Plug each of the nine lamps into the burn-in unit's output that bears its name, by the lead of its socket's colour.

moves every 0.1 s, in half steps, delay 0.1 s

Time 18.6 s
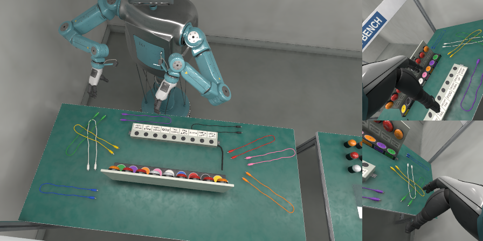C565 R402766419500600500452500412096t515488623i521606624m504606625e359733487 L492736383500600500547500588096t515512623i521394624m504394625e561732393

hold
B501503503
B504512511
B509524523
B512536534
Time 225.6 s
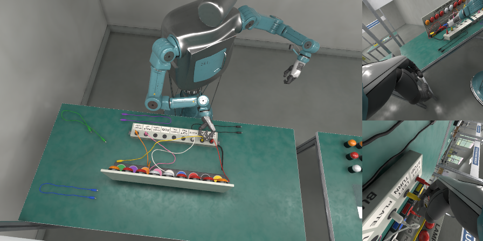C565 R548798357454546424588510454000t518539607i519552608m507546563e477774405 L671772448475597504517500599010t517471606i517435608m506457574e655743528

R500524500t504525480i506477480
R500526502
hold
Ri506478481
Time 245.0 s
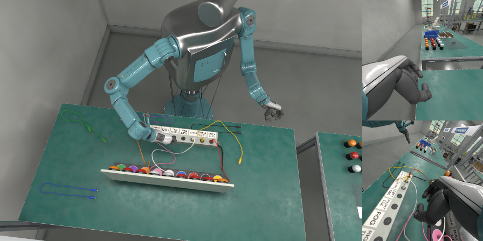C565 R498772347509597524594500467009t517530606i518564608m506544574e433738401 L647779381515580442403500475010t517471606i517435608m506457574e619773469

B502505488
B504511475
B506517462
B508521450
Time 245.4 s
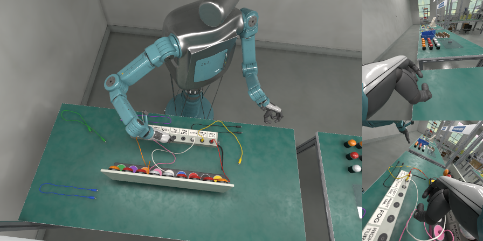C565 R493772351510597523592500460009t517530606i518564608m506544574e433738409 L644779374511580441402500482010t517471606i517435608m506457574e622773464

B510525440
B511529433
B512531428
B512532426
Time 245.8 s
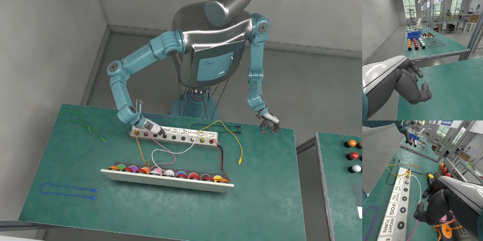C565 R482772364515597521582500443009t517530606i518564608m506544574e434738433 L634779357499580440400500502010t517471606i517435608m506457574e631773449

B513531426
B512530428
B511529432
B510526439
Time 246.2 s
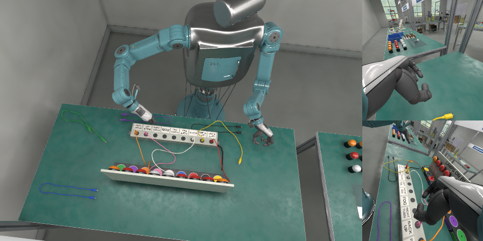C565 R472772383520597516566500425009t517530606i518564608m506544574e441738459 L618779339484580442403500526010t517471606i517435608m506457574e636773431

B509522449
B506517460
B504512472
B502506485
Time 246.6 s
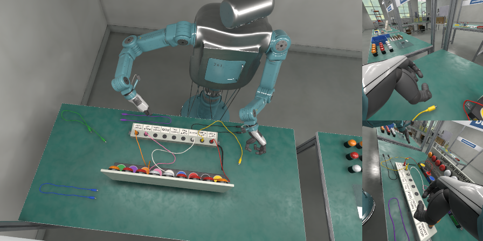C565 R469772391521597514558500418009t517530606i518564608m506544574e448738472 L610779332478580444407500536010t517471606i517435608m506457574e638773420

hold
hold
L500500500
hold
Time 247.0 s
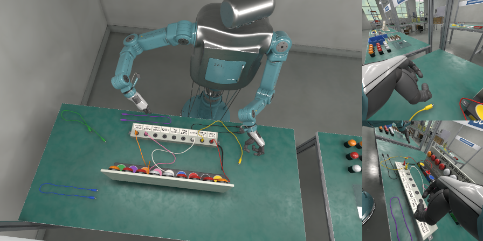C565 R469772392521597514557500418009t517530606i518564608m506544574e448738473 L609779332478580444407500537010t517471606i517435608m506457574e638773419

hold
hold
hold
L498520513
L498544525
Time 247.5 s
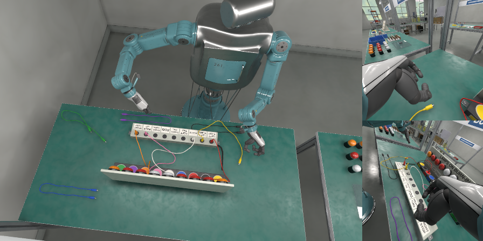C565 R469772392521597514557500418009t517530606i518564608m506544574e448738473 L609780332478580444407500537010t517471606i517435608m506457574e638774420

L497572541
L495592552500502500500e537518549
L494600548e543512539
L494594536500502500500e540504522
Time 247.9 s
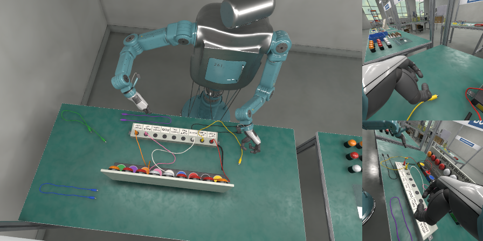C565 R469772392521597514557500418009t517530606i518564608m506544574e448738473 L608796341478580444407500537010t517471606i517435608m506457574e644777430

L495572519e522500510
L497546505e509500505
L498526498
L498514498
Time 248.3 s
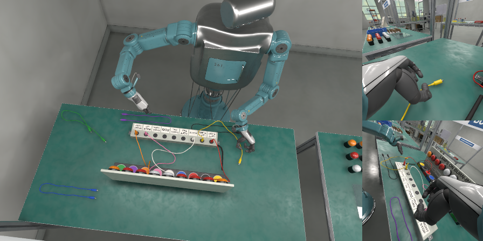C565 R469772392521597514557500418009t517530606i518564608m506544574e448738473 L607809344477580444408500538010t517471606i517435608m506457574e647778432

hold
hold
L500500500
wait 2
L506516489
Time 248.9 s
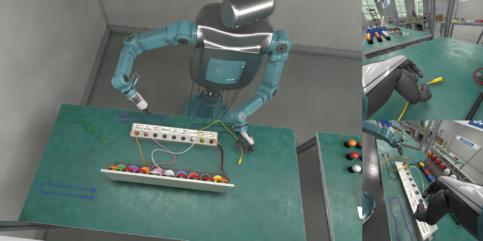C565 R469772392521597514557500418009t517530606i518564608m506544574e448738473 L607810344477580444408500538010t517471606i517435608m506457574e646778432

L508534478500498500500
L504538473
L496532474
L495526481
